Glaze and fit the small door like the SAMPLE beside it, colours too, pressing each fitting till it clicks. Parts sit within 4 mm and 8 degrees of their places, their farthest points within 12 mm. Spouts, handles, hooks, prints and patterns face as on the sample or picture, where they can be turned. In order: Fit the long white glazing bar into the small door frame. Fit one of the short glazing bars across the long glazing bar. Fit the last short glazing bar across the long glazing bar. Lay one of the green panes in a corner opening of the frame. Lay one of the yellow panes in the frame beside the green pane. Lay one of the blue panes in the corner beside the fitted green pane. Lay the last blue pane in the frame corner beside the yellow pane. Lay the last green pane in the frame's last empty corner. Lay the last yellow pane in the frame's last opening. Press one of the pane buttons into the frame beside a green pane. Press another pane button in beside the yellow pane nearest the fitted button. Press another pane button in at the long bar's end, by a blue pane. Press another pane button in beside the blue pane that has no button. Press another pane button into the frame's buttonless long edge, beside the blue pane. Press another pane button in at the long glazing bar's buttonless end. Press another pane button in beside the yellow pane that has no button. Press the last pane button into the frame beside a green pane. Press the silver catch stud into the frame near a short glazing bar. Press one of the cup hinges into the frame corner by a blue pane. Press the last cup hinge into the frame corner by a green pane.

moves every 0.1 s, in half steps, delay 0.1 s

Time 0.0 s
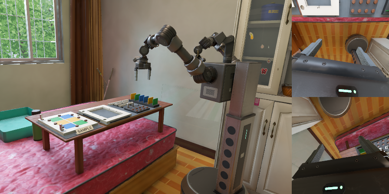C514 R609555683500600500421500438110e656475725 L496560627500600500579500562110e530481575

hold
R500496500 L500496500
R500488500e500488500 L500488500e500488500
R500478500e500476500 L500476500e500476500
R501466501e499464501 L503466500e499464499
R503456500e500458500 L503456500e500456500
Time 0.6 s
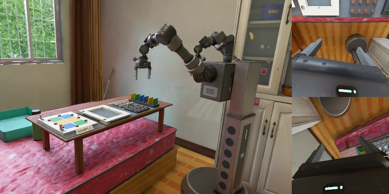C514 R609552683500600500421500438110e656470725 L496557627500600500579500562110e530477575

R501444499e504450499 L500446500e503450500
R500442500e504448496 L500442500e504448501
R500448500e501452499 L500448500e501452501
R500454500e500454500 L500452500e500454500
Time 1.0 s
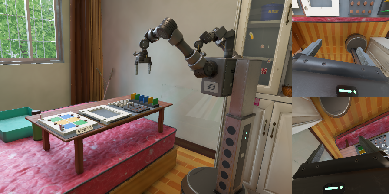C514 R609542683500600500421500438110e656463725 L496548627500600500579500562110e531469575

R500456500e500456500 L500456500e500456500
R500458500e500456500 L500458500e500456500
R501456501e500456500 L500456500e500456500
R501454501e500454500 L500452500e500454500
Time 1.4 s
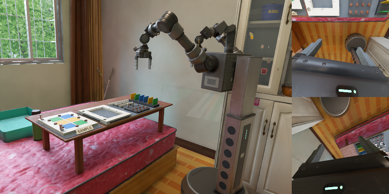C514 R609532683500600500421500438110e656452725 L496538627500600500579500562110e531458575

R500452500e500454500 L501452501e500454500
R500456500e500456500 L503456500e500456500
R500458500e500456500 L501458499e500456500
R500458500e500456500 L500458500e500456500
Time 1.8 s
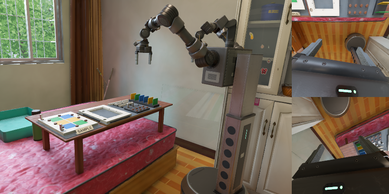C514 R609523683500600500421500438110e656443725 L497529627500600500579500562110e531449575

R500456500e500456500 L500456500e500456500
R501458499e499458501 L500458500e499458499
R503456500e500458500 L500456500e500458500
R501458501e500458500 L500458500e500458500
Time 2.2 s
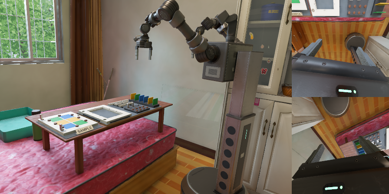C514 R609515682500600500421500438110e656434725 L496520627500600500579500562110e531440575

R500458500e500458500 L500458500e500458500
R500462500e497460503 L501462501e497460500
R500468500e493462504 L501468501e494462497
R500480500e494474503 L500478500e494474497
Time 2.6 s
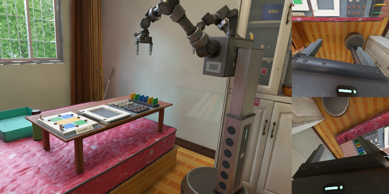C514 R609507683500600500421500438110e656426725 L497512627500600500579500562110e530432575

R500492500 Le499488499
hold
hold
hold
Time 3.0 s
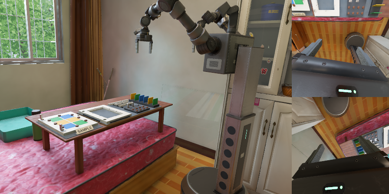C514 R609505683500600500421500438110e656425725 L496511627500600500579500562110e530431575

L503498500
B500500502
B500500507
B500500515
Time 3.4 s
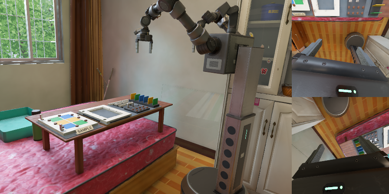C514 R609505682500600500422500438110e655425725 L497510627500600500578500562110e530431574

B500500523
L499500496 B500500531
B500500538
R500498497 B500500544
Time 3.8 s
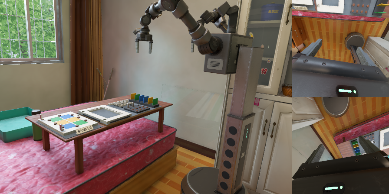C514 R604505678500600500428500431110e646425724 L497510612500600500572500569110e535431562

B500500550
L501498499 B500500556
B500500562
B500500567
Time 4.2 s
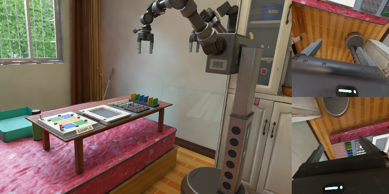C514 R596505668500600500440500420110e630425720 L501510585500600500560500580110e547431543

B500500572
R500500497 L503500497 B500500577
B500500579
B500500581
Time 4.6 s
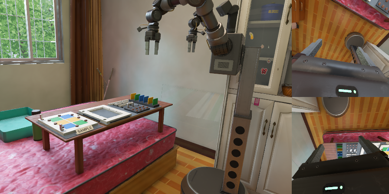C514 R587505652500600500459500409110e609425711 L513511550500600500541500591110e568431519

B500500583
B500500585
B500500587
B500500586
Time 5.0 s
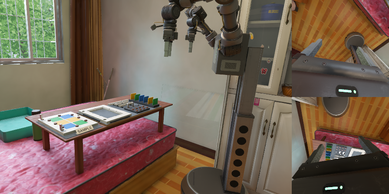C514 R582505633500600500482500402110e589425695 L536510516500600500518500598110e596431499

B500500587
B500500585
B500500582
B500500580
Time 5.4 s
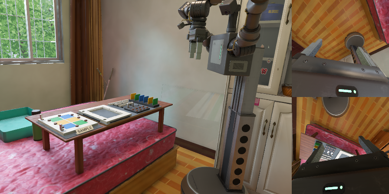C514 R583505612500600500508500400110e573425675 L566511488500600500492500600110e629431487

B500500577
B500500573
B500500568
B500500562
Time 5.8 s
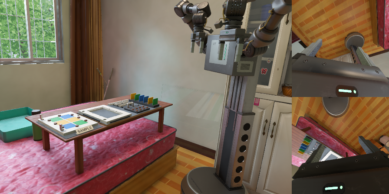C514 R587505596500600500529500404110e564425655 L598510471500600500471500596110e659431483

L499498501 B500500556
L497498503 B500500552
B500500545
B500500538
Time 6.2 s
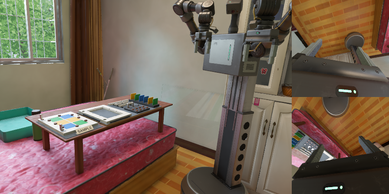C514 R592505585500600500543500410110e560425639 L622510463500600500457500590110e680431485

L499500501 B500500531
R497500503 B500500524
B500500516
L494498503 B500500509
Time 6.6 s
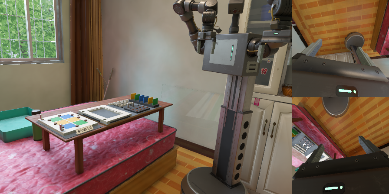C514 R595505580500600500550500413110e559425632 L634511460500600500450500587110e691431486

B502500503
B506500500
B513500499
R496500499 L497502497 B521500499
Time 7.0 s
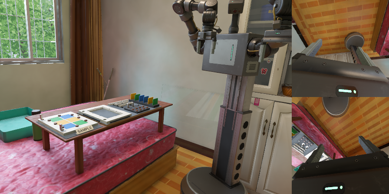C514 R593505579500600500551500414110e557425630 L633510460500600500449500586110e689431485

B528500499
R493502496 B535500499
B541500499
B547500500
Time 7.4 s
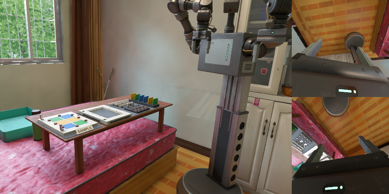C514 R580505571500600500550500414110e544425623 L620510452500600500450500586110e676431478

B552500500
B557500499
B562500499
B566500499
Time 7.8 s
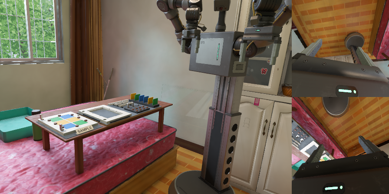C514 R560505559500600500550500414110e524425611 L599510440500600500450500586110e655431466

B570500499
B571500499
B572500499
B573500499
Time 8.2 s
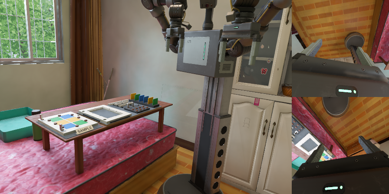C514 R533505544500600500550500413110e498425596 L572511425500600500450500587110e629431451

B574500499
B574500500
B572500500
B571500499
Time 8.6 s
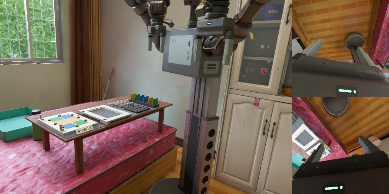C514 R506505529500600500550500413110e471425581 L545510409500600500450500587110e602431435

B567500499
B565500499
B560500499
B556500499
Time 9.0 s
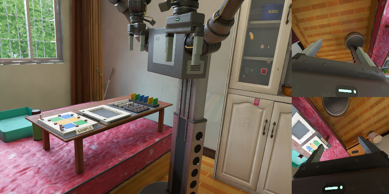C514 R482505515500600500550500413110e447425567 L520510395500600500450500587110e577431421

B551500500
B545500500
B540500500
B532500499
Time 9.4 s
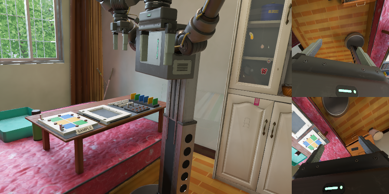C514 R464505505500600500550500413110e430425558 L502511385500600500450500587110e560431411

B525500499
B518500500
B512500500
hold
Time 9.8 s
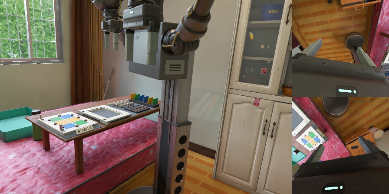C514 R457505501500600500549500413110e422425554 L495511381500600500450500587110e552431407

B500500494
B499500483
B500500470
R496500504 L494500503 B500500460
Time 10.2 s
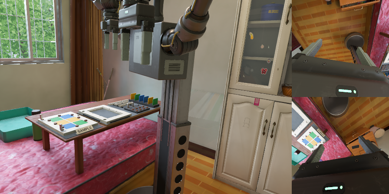C514 R456505504500600500546500411110e423425558 L489510383500600500454500589110e546431406

B500500450
L492500503 B500500441
B500500432
B500500427
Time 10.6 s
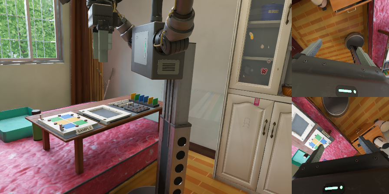C514 R450505516500600500530500405110e427425575 L461511391500600500470500595110e522431404

B500500424
L500498503 B500500421
B500500420
R499500501 B500500421
